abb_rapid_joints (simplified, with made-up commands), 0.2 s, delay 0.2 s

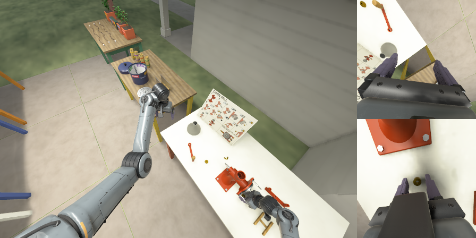R joints -13 25 12 72 -53 -41 -10, 310 -424 24, 14 16 -98, 74 -67 0, 46. L joints 42 -10 16 66 -48 -114 40, 620 194 355, 0 0 -100, 0 100 0, 94. Torso joints 712. Base. Camera 227 15 990, 52 12 -85, 22 -98 0
T_ROB_R: MoveAbsJ [-12.5,25.4,12.2,71.7,-52.8,-41.0,-10.0], v10, fine, tool0;
T_ROB_R: g_MoveTo 45.7;
T_ROB_L: MoveAbsJ [42.1,-9.5,15.6,66.2,-48.5,-113.5,40.4], v10, fine, tool0;
T_ROB_L: g_MoveTo 94.0;
Set_torso [711.5];
Set_base [0.0,0.0,0.0];

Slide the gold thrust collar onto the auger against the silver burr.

T_ROB_R: MoveAbsJ [-11.8,25.2,11.2,69.9,-51.0,-40.3,-11.4], v40, fine, tool0;
Set_base [0.0,-0.1,0.0];
